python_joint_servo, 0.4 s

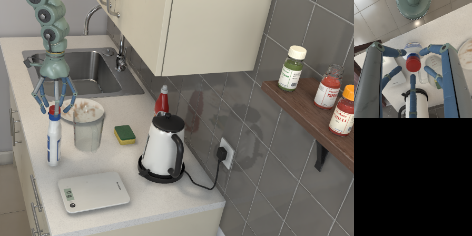R joints 31 10 -9 26 21 16 -51, 406 -178 230, 0 0 -100, 97 22 0, 60, tips 0 -36 191, 34 -11 191, 21 29 191, -21 29 191, -34 -11 191. Torso joints 350. Camera 131 -1548 1100, 41 74 -52, 91 -40 15
arm.servo_j([0.549, 0.167, -0.156, 0.458, 0.373, 0.274, -0.882])
arm.gripper.move(0.060)
arm.move_thumb(0.000, -0.036, 0.191)
arm.move_index(0.034, -0.011, 0.191)
arm.move_middle(0.021, 0.029, 0.191)
arm.move_ring(-0.021, 0.029, 0.191)
arm.move_little(-0.034, -0.011, 0.191)
torso.move(0.350)

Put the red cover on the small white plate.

arm.gripper.move(0.037)
arm.move_thumb(0.000, -0.023, 0.191)
arm.move_index(0.023, -0.008, 0.191)
arm.move_middle(0.014, 0.019, 0.191)
arm.move_ring(-0.014, 0.019, 0.191)
arm.move_little(-0.023, -0.008, 0.191)
